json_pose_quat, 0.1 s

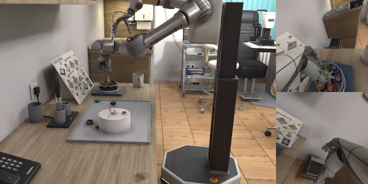R 634 -297 379, 0 0 -100, 100 -8 0, 104, tips 9 -10 133, 25 112 135, 7 113 135, -11 113 131. L 654 33 139, -16 -16 -97, -72 69 0, 6, tips 17 -35 123, 18 -67 124, 7 -48 73, -11 -45 65. Base. Camera 118 1794 574, 18 -94 -30, -98 -19 1
{"right": {"position": [0.634, -0.297, 0.379], "rotation": [0.000, 0.736, 0.677, 0.001], "gripper": 0.104, "thumb": [0.009, -0.010, 0.133], "index": [0.025, 0.112, 0.135], "middle": [0.007, 0.113, 0.135], "ring": [-0.011, 0.113, 0.131]}, "left": {"position": [0.654, 0.033, 0.139], "rotation": [0.108, 0.389, -0.914, 0.044], "gripper": 0.006, "thumb": [0.017, -0.035, 0.123], "index": [0.018, -0.067, 0.124], "middle": [0.007, -0.048, 0.073], "ring": [-0.011, -0.045, 0.065]}, "base": [0.000, 0.000, 0.000]}

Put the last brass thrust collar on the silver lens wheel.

{"right": {"position": [0.633, -0.296, 0.379], "rotation": [0.001, 0.736, 0.677, 0.001]}, "left": {"position": [0.655, 0.034, 0.132], "rotation": [0.116, 0.384, -0.912, 0.083], "gripper": 0.000, "thumb": [0.017, -0.039, 0.121], "index": [0.019, -0.063, 0.123]}}
